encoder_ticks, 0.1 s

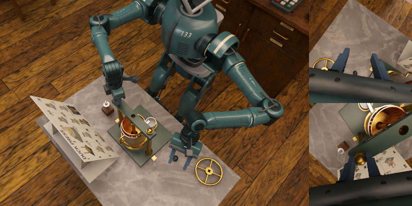R joints 94 7 -81 73 -88 100 -93, 495 18 274, 0 0 -100, 35 94 0, 26. L joints 91 74 -83 109 -112 81 57, 509 403 271, 47 18 -86, 36 -93 0, 50. Torso joints 400. Base. Camera 782 502 1178, -38 -34 -86, -72 70 4
3122,2123,1121,2875,1042,3184,988,26,3085,2886,1107,3285,769,2967,2695,50,400,0,0,2048

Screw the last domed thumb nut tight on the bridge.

3123,2124,1118,2874,1043,3179,1293,23,3085,2885,1107,3284,769,2967,2695,50,400,0,0,2048
